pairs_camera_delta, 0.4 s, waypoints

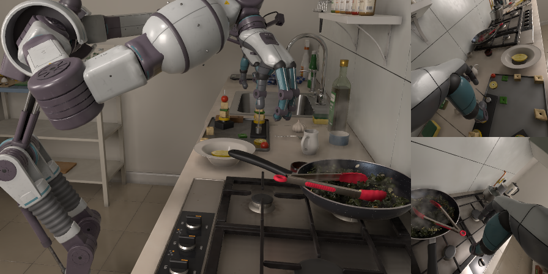R 147 -68 869, -3 95 30, 39 29 -88, 76, tips 21 10 153, 30 106 155, 5 106 155. L 177 -186 1497, -5 96 27, -53 -25 81, 36, tips 23 -21 142, 22 -99 148, 9 -55 93. Base. Camera 480, 0 -95 -32

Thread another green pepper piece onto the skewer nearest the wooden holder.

R: position x=+1 y=+0 z=+0 grip=+1 thumb thumb_x=+0 thumb_y=+0 thumb_z=+0 index index_x=+0 index_y=+1 index_z=+0 middle middle_x=+0 middle_y=-1 middle_z=+0 | L: position x=-20 y=+14 z=-27 rotation rx=-0.4 ry=+10.8 rz=+3.4 grip=-10 thumb thumb_x=+1 thumb_y=-5 thumb_z=-8 index index_x=+3 index_y=+7 index_z=-13 middle middle_x=+0 middle_y=+0 middle_z=+0 | base forward=+1 left=+0 turn_left=+0.0
